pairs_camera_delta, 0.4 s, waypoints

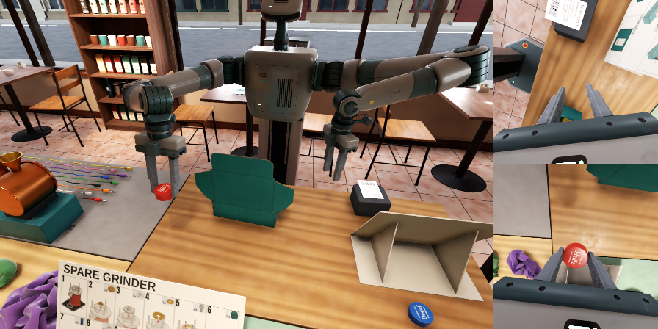R -240 74 766, -4 91 40, 96 15 -24, 56. L 302 28 933, 0 82 57, 33 53 -78, 50. Base. Camera 756, -1 -83 -56

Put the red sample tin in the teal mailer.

R: position x=+49 y=-122 z=+2 rotation rx=+0.4 ry=+0.2 rz=-0.2 grip=-9 | L: position x=+1 y=-1 z=+0 | base forward=+0 left=+0 turn_left=+0.0
